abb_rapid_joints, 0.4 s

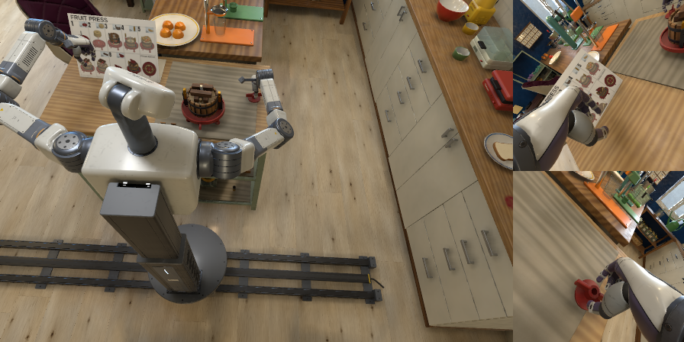R joints 55 37 -47 61 54 -55 4, 724 -329 904, 0 0 -100, 99 17 0, 26, tips 15 19 125, 15 75 126, 6 43 74, -10 40 66, -21 39 59. L joints 88 65 -75 81 97 -67 -16, 620 400 1122, 0 0 -100, -87 50 0, 16, tips 15 -25 124, 15 -69 126, 6 -44 74, -10 -40 66, -21 -39 59. Torso joints 748. Base. Camera -428 -269 2023, 51 -6 -86, 2 -100 8
T_ROB_R: MoveAbsJ [54.6,36.8,-47.0,61.0,54.5,-55.2,3.7], vmax, fine, tool0;
T_ROB_R: g_MoveTo 25.6;
T_ROB_R: Set_thumb [15.0,18.7,124.8];
T_ROB_R: Set_index [15.5,75.5,125.6];
T_ROB_R: Set_middle [6.1,43.1,73.9];
T_ROB_R: Set_ring [-9.6,40.1,66.1];
T_ROB_R: Set_little [-21.0,39.0,59.5];
T_ROB_L: MoveAbsJ [87.9,65.3,-75.0,80.6,96.7,-66.9,-16.1], vmax, fine, tool0;
T_ROB_L: g_MoveTo 16.1;
T_ROB_L: Set_thumb [15.0,-25.2,124.3];
T_ROB_L: Set_index [14.8,-69.0,125.6];
T_ROB_L: Set_middle [6.2,-43.5,74.2];
T_ROB_L: Set_ring [-9.7,-40.0,66.0];
T_ROB_L: Set_little [-21.5,-38.8,59.5];
Set_torso [747.6];
Set_base [0.0,0.0,0.0];

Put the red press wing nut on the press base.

T_ROB_R: MoveAbsJ [53.7,36.2,-47.0,59.7,54.3,-53.5,3.0], vmax, fine, tool0;
T_ROB_R: g_MoveTo 16.1;
T_ROB_R: Set_thumb [15.0,24.7,124.8];
T_ROB_R: Set_index [15.5,68.8,125.6];
T_ROB_R: Set_middle [6.6,43.0,73.5];
T_ROB_R: Set_ring [-9.7,40.2,65.5];
T_ROB_R: Set_little [-20.8,38.9,59.5];
T_ROB_L: g_MoveTo 15.5;
T_ROB_L: Set_thumb [14.5,-24.7,124.3];
T_ROB_L: Set_index [14.7,-69.3,125.5];
T_ROB_L: Set_middle [5.7,-43.2,73.7];
T_ROB_L: Set_ring [-9.8,-39.9,65.9];
T_ROB_L: Set_little [-21.3,-38.7,59.5];
